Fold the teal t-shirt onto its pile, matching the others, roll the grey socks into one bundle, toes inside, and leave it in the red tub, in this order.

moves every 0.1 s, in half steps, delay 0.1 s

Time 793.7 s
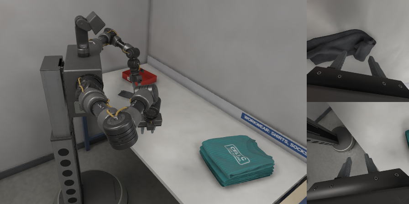C532 R505695491493594533598500519039e482631412 L483741670514597482560477423066e425649714

L507500490530500523500
L509502491529500525504
Re500502500 L508502489529498525500e621480443
L509504487530498523500e620470433
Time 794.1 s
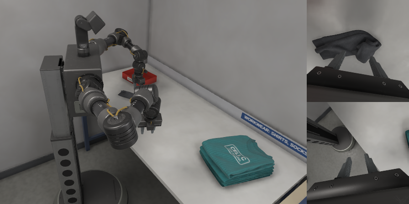C532 R505695491493594533598500519039e482630412 L485741669497600503562504422073e446646708

L511504488529500521500e612470427
L508504489523500519503e592480428
L504504491517498514500e564482447
L502502497510498510500e540486464
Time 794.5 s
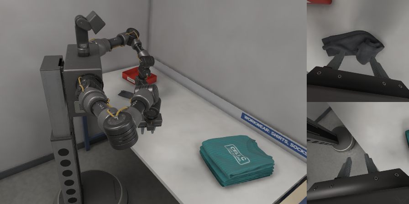C532 R505696491493594534598500519039e482630412 L487742666483596521561527425076e468641693

L501500498
hold
hold
hold
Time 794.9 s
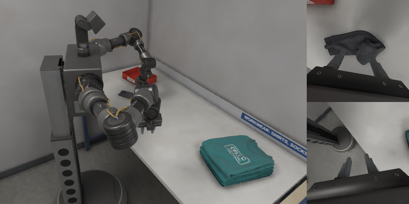C532 R505695491493594533598500519039e482630412 L487742666480595524560531427076e474640688

hold
L502502497498504499504
L503504495495506497514
L507510490492510494500
L509516487489512492514
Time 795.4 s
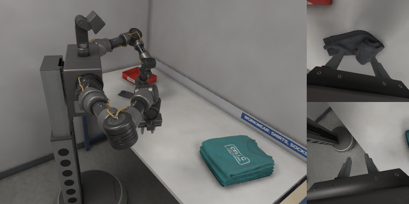C532 R505695491493594534598500519039e482630412 L487742665482596523559529425088e473640689

L509524487485514490500
L507530490485516490505
L503540495485516490500
L501546498485514490500
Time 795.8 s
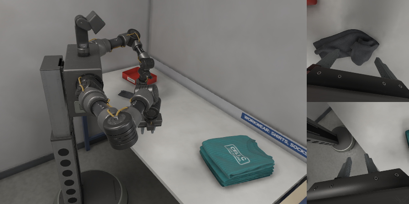C532 R505695491493594534598500519039e482630412 L489747663490598515552518417107e469643693

L500546500489508492500
L500540500493504495500
L500530500
L500518500
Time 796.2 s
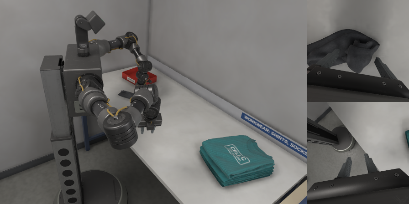C532 R505695491493594533598500519039e482630412 L489756663496600508547509412107e465650696

hold
hold
hold
L501500498500500500491
L502500497502500501480
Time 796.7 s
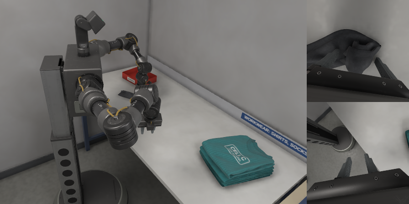C532 R505695491493594534598500519039e482630412 L489759663496600508547509412107e465651696

L502500494
L502500494502500501473
L503500495503500502500
L503500495503500502490
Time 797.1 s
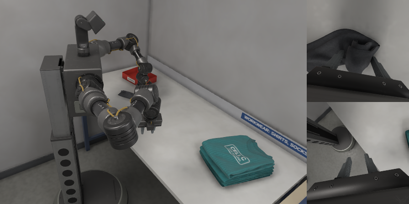C532 R505695491493594534598500519039e482630412 L490759662495600509547510412076e466652695

L502500494503500502500
L503500492504500501490
L505498493506500502490
L505498493507500505490
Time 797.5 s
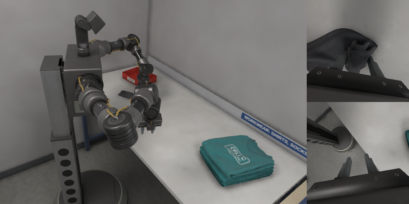C532 R505695491493594533598500519039e482630412 L490759660494599511547513413056e469652692

L505498493508500506490
L504500491509500504490
L503500492511500505490
L502500494509500504490
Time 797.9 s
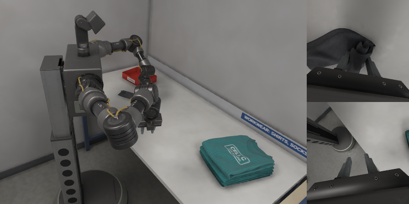C532 R505695491493594533598500519039e482630412 L491758659491598517547519414046e474652688

L502498497507500505500
L501500498
L500500500500500500497
hold
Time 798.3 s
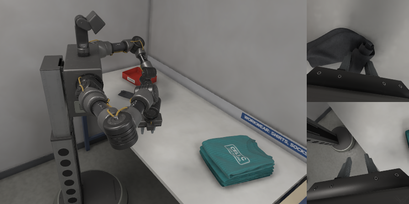C532 R505695491493594533598500519039e482630412 L492758658488597522546525415036e478652683

hold
hold
hold
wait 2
L500500500498500499500
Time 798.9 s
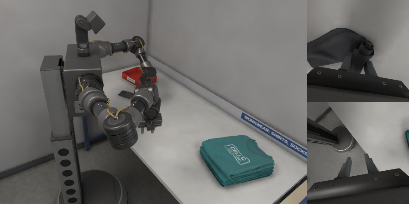C532 R505695491493594534598500519039e482630412 L492758658489597521546524415033e478652684

L500498500495500497497
L500498500487500494496
L500496500482498490504
L497496500478498487490
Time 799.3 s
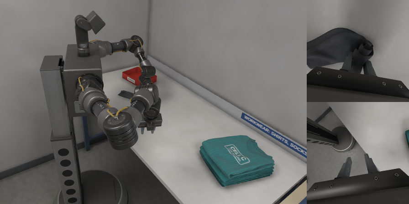C532 R505695491493594534598500519039e482630412 L492758658492598516547518413027e475652687

L498496499475496487500
L497496500475496487509
L499494502474494484500
L498494503474492484500
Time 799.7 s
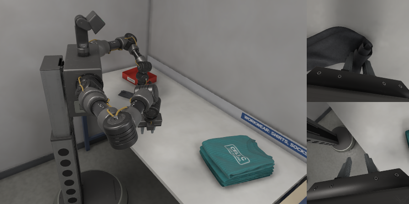C532 R505695491493594534598500519039e482630412 L492757658501600499550498413029e463652697

L496494502474492484500
L498494503474492484500
L497496505475492483500
L497496505474492482500
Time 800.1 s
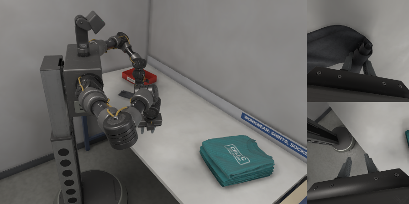C532 R505695491493594534598500519039e482630412 L491756658512597481554477419029e447654707

L498496503472490481500
L495496504472490478500
L495496504470490477500
L495496507473490479500
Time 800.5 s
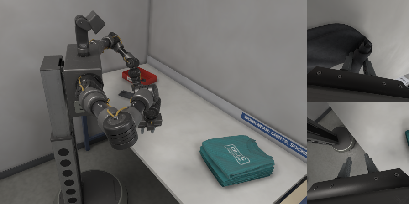C532 R505695491493594534598500519039e482630412 L490755659528589464554454429029e431657712

L495496507477490481500
L495496507481490485500
L493498507487490491507
L491498509495494497500
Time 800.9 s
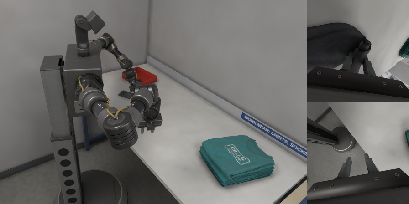C532 R505695491493594534598500519039e482630412 L490754661541578454552438441029e418659714

L490498510502496504516
L488498514510496510500
L484500516515496513509
L483500517519496518500
